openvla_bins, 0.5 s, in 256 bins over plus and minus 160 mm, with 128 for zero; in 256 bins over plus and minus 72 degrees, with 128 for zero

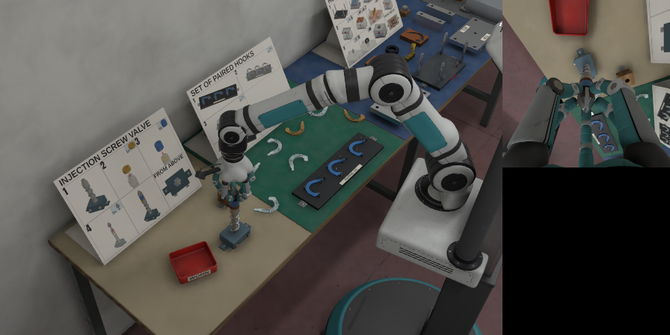R -49 72 1744, 0 69 72, 47 -64 61, 31, tips 0 -23 146, 22 -7 147, 14 19 147, -14 19 146, -22 -7 146. Base. Camera 1512, 0 -70 -72

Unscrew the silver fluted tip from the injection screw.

128 128 128 128 128 128 14 128 139 122 110 134 118 117 113 119 137 117 119 142 132 119 128 128 128
